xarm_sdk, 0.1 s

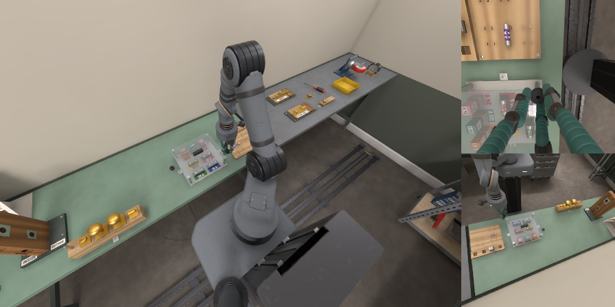R 434 -143 124, 0 0 -100, -76 -65 0, 26. Base. Camera -1 129 841, 47 -32 -82, -56 -83 0
arm.set_servo_cartesian([433.6, -143.1, 123.8, -179.9, -0.2, -49.3])
arm.set_gripper_position(169)
base.move(0.0, 0.0, 0.0)

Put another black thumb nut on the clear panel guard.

arm.set_servo_cartesian([437.4, -127.5, 115.0, -179.9, -0.1, -33.8])
arm.set_gripper_position(0)
